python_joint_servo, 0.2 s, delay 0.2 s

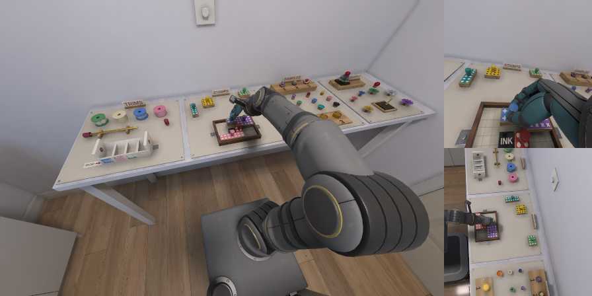R joints -14 -16 -25 122 16 29 15, 469 -21 75, 23 47 -85, 89 -46 -2, 12, tips 13 26 104, 18 51 105, 3 50 105. Torso joints 316. Camera 12 140 475, 60 -15 -79, -25 -97 0
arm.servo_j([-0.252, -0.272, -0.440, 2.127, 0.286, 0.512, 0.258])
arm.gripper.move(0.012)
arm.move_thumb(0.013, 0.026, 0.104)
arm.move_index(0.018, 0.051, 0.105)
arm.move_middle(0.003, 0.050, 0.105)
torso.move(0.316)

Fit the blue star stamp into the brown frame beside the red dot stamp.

arm.servo_j([-0.261, -0.269, -0.450, 2.129, 0.299, 0.510, 0.237])
arm.gripper.move(0.000)
arm.move_thumb(0.014, 0.034, 0.102)
arm.move_index(0.017, 0.044, 0.104)
arm.move_middle(0.003, 0.048, 0.104)
